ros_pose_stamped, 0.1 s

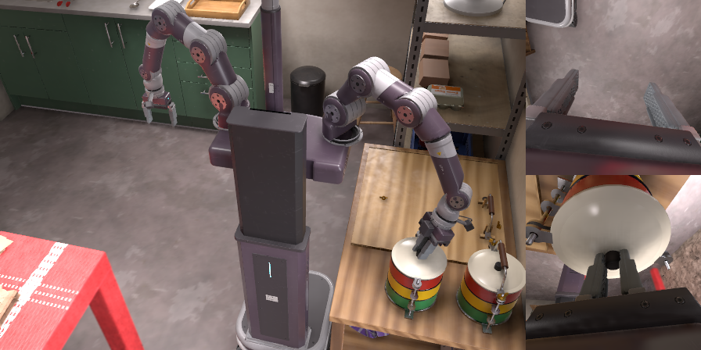R -203 -477 198, -17 30 -94, -87 -50 0, 21. L 172 528 267, 0 0 -100, 0 100 0, 94. Base. Camera -1248 -347 1396, 71 24 -67, 27 -96 -5
right_pose: {position: {x: -0.2035, y: -0.4774, z: 0.1980}, orientation: {x: -0.853, y: 0.492, z: 0.152, w: 0.088}}
right_gripper: {position: 0.0211}
left_pose: {position: {x: 0.1715, y: 0.5279, z: 0.2670}, orientation: {x: 0.000, y: 1.000, z: 0.000, w: 0.000}}
left_gripper: {position: 0.0940}
base: {forward: 0.0000, left: 0.0000, turn_left: 0.000}

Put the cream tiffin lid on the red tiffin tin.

right_pose: {position: {x: -0.2031, y: -0.4780, z: 0.1964}, orientation: {x: -0.853, y: 0.492, z: 0.152, w: 0.088}}
right_gripper: {position: 0.0000}
left_pose: {position: {x: 0.1717, y: 0.5282, z: 0.2668}, orientation: {x: 0.000, y: 1.000, z: -0.001, w: 0.000}}
base: {forward: -0.0001, left: 0.0002, turn_left: 0.000}
